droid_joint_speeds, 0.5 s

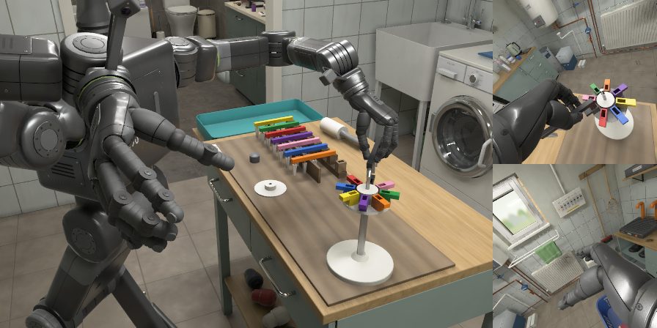R joints 5 124 17 137 -125 80 -11, 421 -377 507, 91 4 -42, 8 -99 8, 96, tips 15 -12 123, 21 106 124, 4 106 125, -13 107 122, -28 104 102. L joints 78 66 -72 115 67 -62 49, 482 246 254, 3 -19 -98, -99 10 -5, 8, tips 15 -33 125, 21 -57 126, 4 -55 125, -13 -53 122, -27 -52 110. Torso joints 379. Base. Camera 617 -690 724, -38 80 -47, 91 41 -3

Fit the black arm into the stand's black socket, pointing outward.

[0.01, 0.00, 0.01, -0.01, 0.01, 0.00, -0.01, 0.00, 0.000, 0.000, 0.000, 0.000, 0.000, 0.000, 0.000, 0.000, 0.000, 0.000, 0.000, 0.000, 0.000, 0.000, 0.000, 0.06, -0.03, -0.11, -0.03, -0.02, 0.00, 0.03, 1.00, 0.000, 0.000, 0.000, 0.000, 0.000, 0.000, 0.000, 0.000, 0.000, 0.000, 0.000, 0.000, 0.000, 0.000, 0.000, -0.004, 0.000, 0.000, 0.000]
